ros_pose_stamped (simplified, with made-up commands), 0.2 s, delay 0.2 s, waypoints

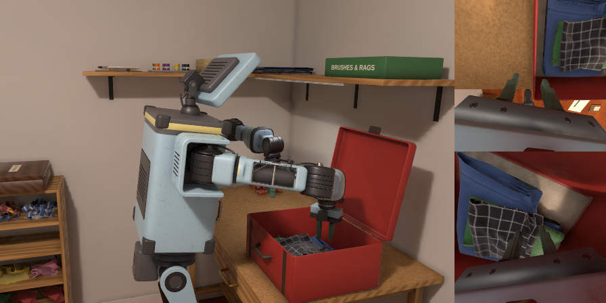R 501 -153 141, 0 -1 -100, 56 -83 1, 34. L 384 92 250, 0 -1 -100, -22 -98 1, 45. Base. Camera -309 -1365 767, 31 93 -21, 95 -32 2
right_pose: {position: {x: 0.5005, y: -0.1535, z: 0.1411}, orientation: {x: 0.957, y: 0.292, z: -0.002, w: 0.004}}
right_gripper: {position: 0.0343}
left_pose: {position: {x: 0.3839, y: 0.0919, z: 0.2500}, orientation: {x: 0.994, y: -0.111, z: -0.001, w: 0.004}}
left_gripper: {position: 0.0453}
base: {forward: 0.0000, left: 0.0000, turn_left: 0.000}

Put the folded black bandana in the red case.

right_pose: {position: {x: 0.5035, y: -0.1439, z: 0.1244}, orientation: {x: 0.956, y: 0.294, z: -0.002, w: 0.005}}
left_pose: {position: {x: 0.3841, y: 0.0913, z: 0.2499}, orientation: {x: 0.994, y: -0.109, z: -0.001, w: 0.003}}
